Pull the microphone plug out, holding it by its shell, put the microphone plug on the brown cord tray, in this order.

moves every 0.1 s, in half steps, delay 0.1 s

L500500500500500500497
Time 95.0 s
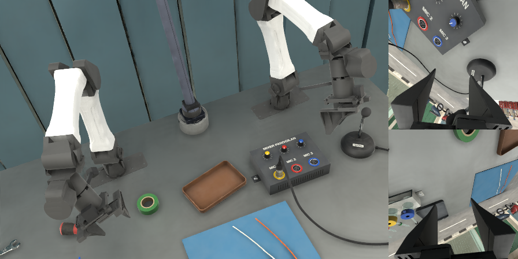C546 R425730399546587482584464541075 L571730466510587451560534573075

L492492498499508495500
L481478493497520489500
L462468485495538481500
L444462477494554474495
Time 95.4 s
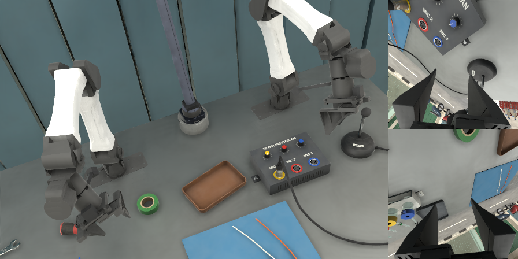C546 R425730399546587482584464541075 L570730466509587451562534571072

L432462463491568467500
L425466450489574463500
L424480444491576464500
L422496439492578463495
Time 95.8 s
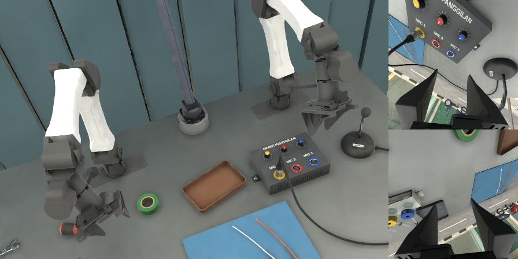C546 R425730399546587482584464541075 L558727461502585447584527547067

L425504433491578464500
L425510433491578464497
L431512439491576464500
L441510443487572467500
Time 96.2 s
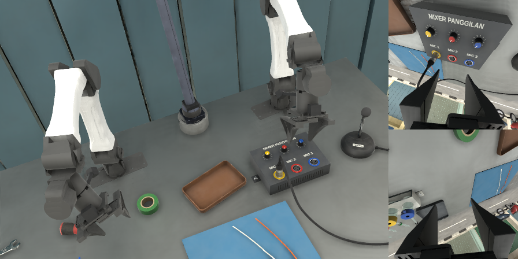C546 R425730399546587482584464541075 L544730455492585448598516511059

L452508447487566471500
L464508451485558478495
L474508457488550481500
L482506464489540487500
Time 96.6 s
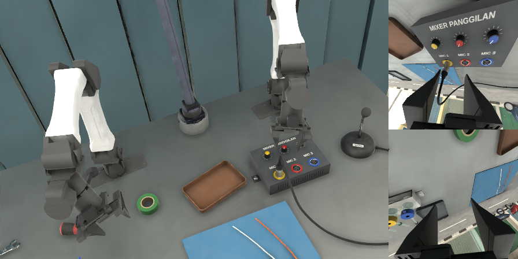C546 R425730399546587482584464541075 L535734451485586451598505479054

L485502470489530491500
L487498474
hold
hold
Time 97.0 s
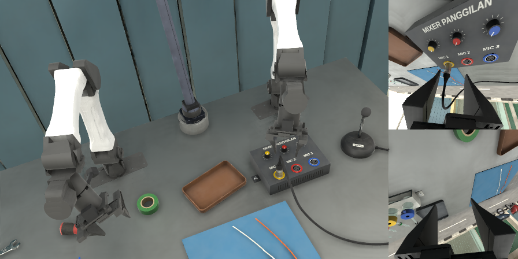C546 R425730399546587482584464541075 L535735450484586451595501470054

L488496481495508501497
L481500468493504500500
L473506454494498499496
L467518441492496498500
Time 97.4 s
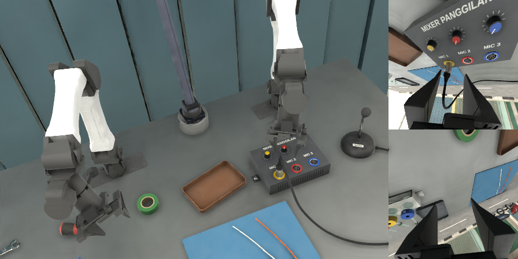C546 R425730399546587482584464541075 L534735449483585451595500468048

L466524434490496497497
L473530438
L483534446489494498497
L487530458492494498500
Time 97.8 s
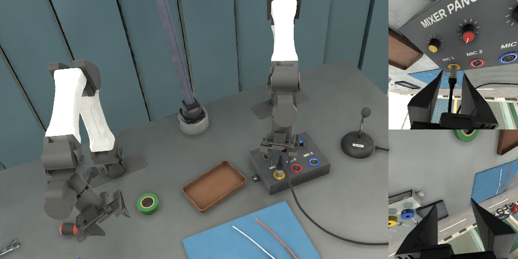C546 R425730399546587482584464541075 L530741444484586451595499468042

L492528470
L494524483
hold
hold
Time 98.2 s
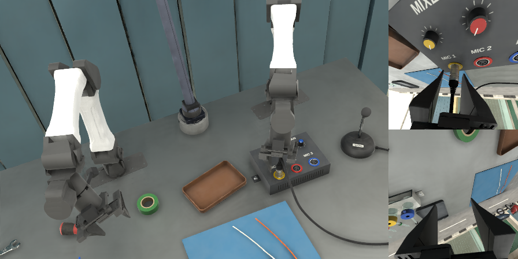C546 R425730399546587482584464541075 L529743440485585449595498469042

hold
L498518499503498499460
hold
L497518501503498499500
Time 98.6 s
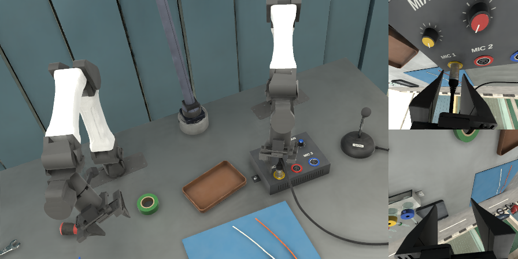C546 R425730399546587482584464541075 L529743440485584448595498469030

hold
L495510497500498500500
L494480483489500503500
L492446463476502505500
L488418449466502506500
L488392437457502507500
L487372430452502507500
L487356427449502508500
L487342430
L486330432449502508500
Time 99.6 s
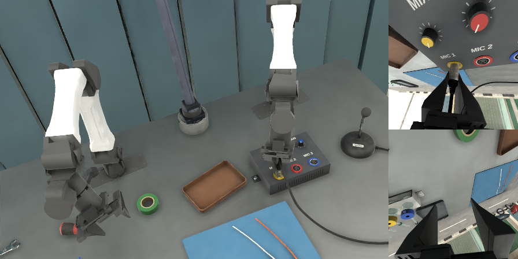C546 R425730399546587482584464541075 L529742439485584447595497469017

L485332434
hold
hold
hold
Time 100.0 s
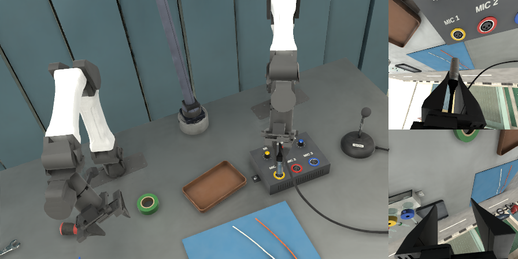C546 R425730399546587482584464541075 L528724432483573434595494470017

L494482490492502502500
L493484492
hold
hold
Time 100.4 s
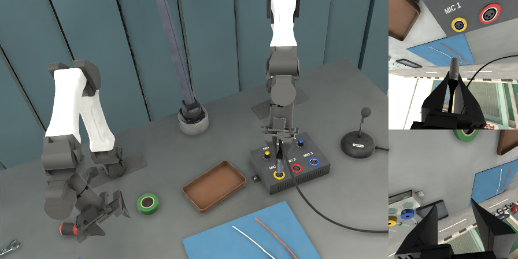C546 R425730399546587482584464541075 L528723432483572432595494470017

L476498502508494514500
L454510512522484526500
L424514519534472541500
L395512522542462555500
L374510526550456561500
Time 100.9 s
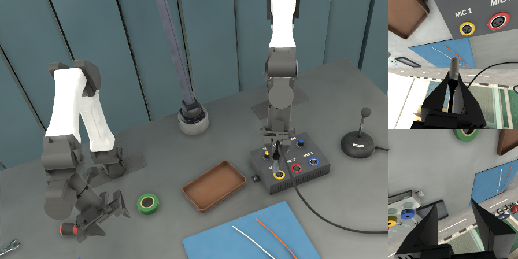C546 R425730399546587482584464541075 L524724433481575436597504476017

L366510528556450563500
L365512530564448561500
L368518532572448556500
L373524535579450551500
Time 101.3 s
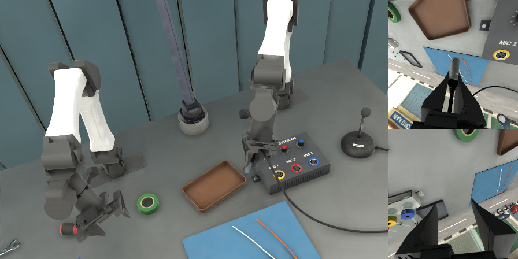C546 R425730399546587482584464541075 L506726435472582450595532498017

L379530536586452543500
L389534535590452536500
L400538537593454531500
L413542538593454524500
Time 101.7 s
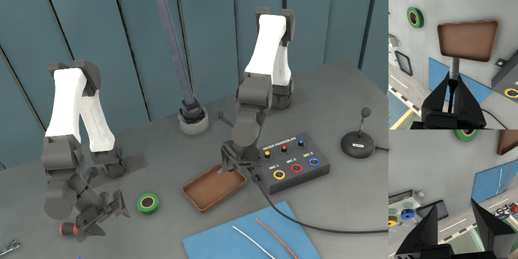C546 R425730399546587482584464541075 L490731437464589473585544530017

L429542539591456518500
L445540535584458514500
L460534530575462511500
L475526523561468510500
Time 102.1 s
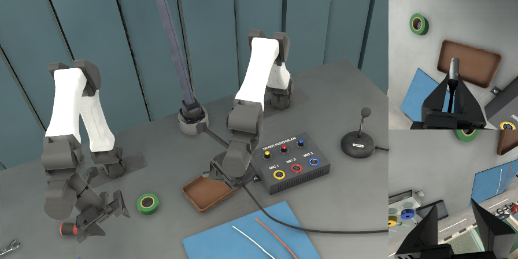C546 R425730399546587482584464541075 L482738439459591499574533559017

L486516515549474508500
L491506508534480506500
hold
hold
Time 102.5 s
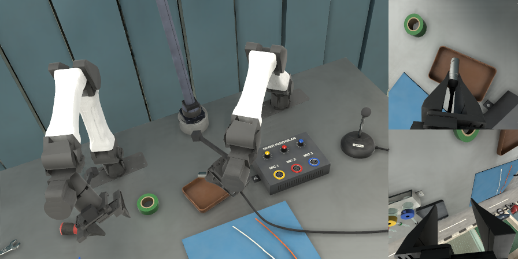C546 R425730399546587482584464541075 L480741441457589513567522571017

hold
hold
L500524496507494504500
L498546492504496505500
L497564494503494506500
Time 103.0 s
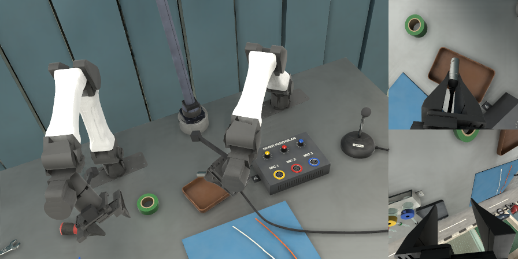C546 R425730399546587482584464541075 L479741442456589514566521573017

L498578496505494507500
L498578496
L496568491505494507500
L498554487
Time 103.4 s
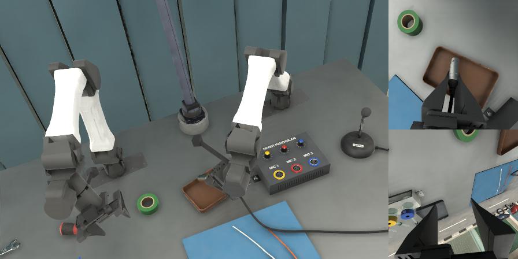C546 R425730399546587482584464541075 L479748443455588515565521573017

L498542487
L501534491
hold
hold
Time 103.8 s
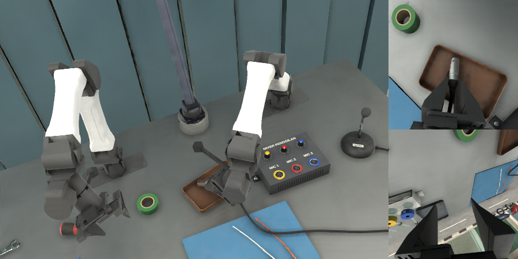C546 R425730399546587482584464541075 L478752442453587515565523573017

hold
L506522497506494501524
hold
hold
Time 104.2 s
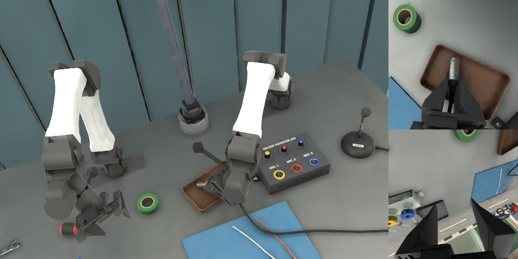C546 R425730399546587482584464541075 L478753441452587514565524572026

hold
L507516500
L505480499503494502500
L507440500501496503511
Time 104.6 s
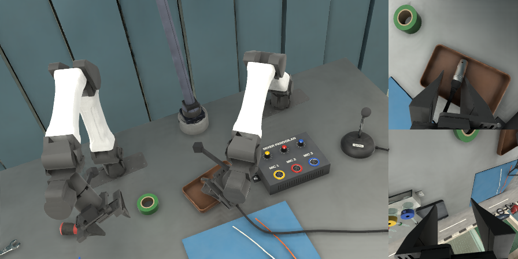C546 R425730399546587482584464541075 L478752441452587514565524572041

L510408506
L517380515498500503521
L526370531498500503500
L538380550501502503511
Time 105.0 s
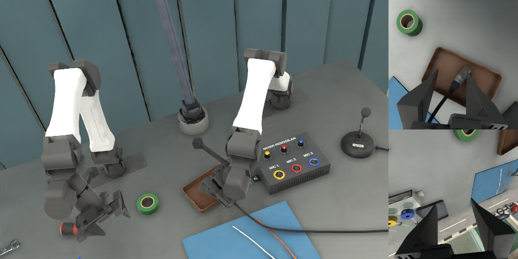C546 R425730399546587482584464541075 L478746443453587515565523573064

L543404562504502500500
L542430564
L533460554
L523478541
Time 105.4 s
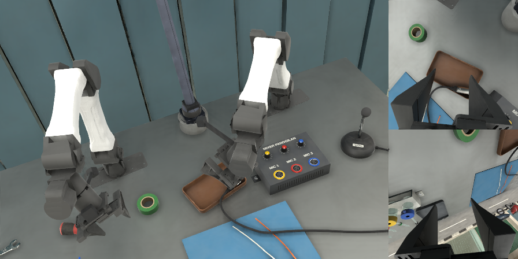C546 R425730399546587482584464541075 L483733448452587514564524573075

hold
hold
hold
hold
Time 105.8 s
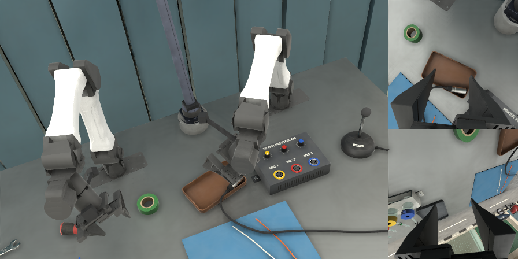C546 R425730399546587482584464541075 L484733450453587516565522573075

hold
hold
hold
hold
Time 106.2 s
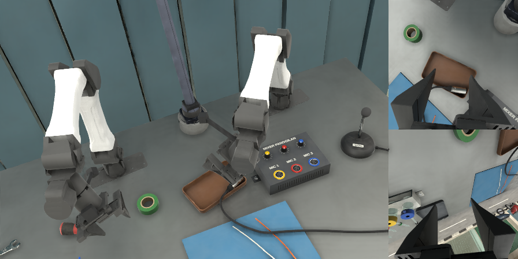C546 R425730399546587482584464541075 L484733450453587516565521573075

hold
hold
hold
hold
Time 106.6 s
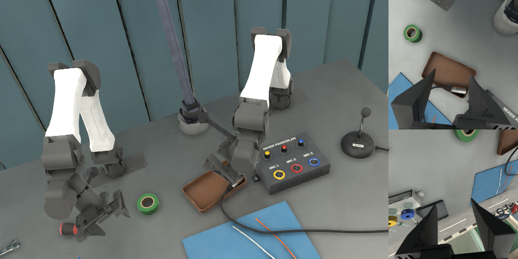C546 R425730399546587482584464541075 L484733450453587516565521573075

done
